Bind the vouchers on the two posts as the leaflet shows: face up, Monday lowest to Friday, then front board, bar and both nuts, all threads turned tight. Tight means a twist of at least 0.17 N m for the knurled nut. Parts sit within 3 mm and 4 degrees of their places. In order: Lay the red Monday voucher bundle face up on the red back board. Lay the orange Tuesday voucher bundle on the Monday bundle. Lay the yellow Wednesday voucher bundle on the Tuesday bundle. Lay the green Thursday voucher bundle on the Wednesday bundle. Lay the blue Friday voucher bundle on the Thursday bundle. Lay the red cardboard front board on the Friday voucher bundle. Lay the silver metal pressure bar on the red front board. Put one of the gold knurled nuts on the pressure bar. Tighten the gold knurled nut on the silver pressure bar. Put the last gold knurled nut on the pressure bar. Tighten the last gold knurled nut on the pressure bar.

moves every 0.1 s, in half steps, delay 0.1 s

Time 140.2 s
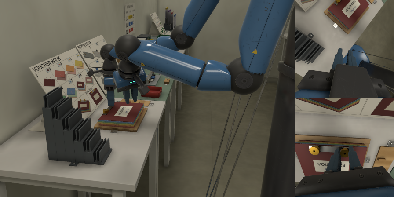C520 R459622566500600500497500600024e535544549 L485589489498585553593482531015e562553436

hold
R500498500
hold
hold
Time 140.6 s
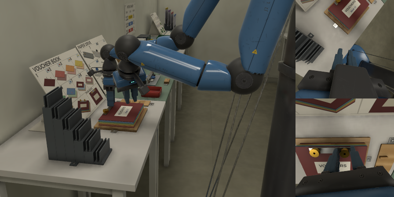C520 R459622566500600500501500600032e535544549 L485589489498585553593482531015e562553436

hold
hold
R500500500500454500500
R500500500500408500500
R500498500500392500500
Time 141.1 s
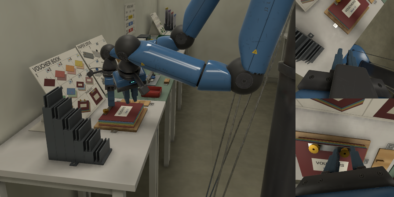C520 R459622566500600500477500597032e535545549 L485589489498585553593482531015e562553436

R500498500500390500500
R500500500500390500500
R500500500500390500500
R500498500500390500500
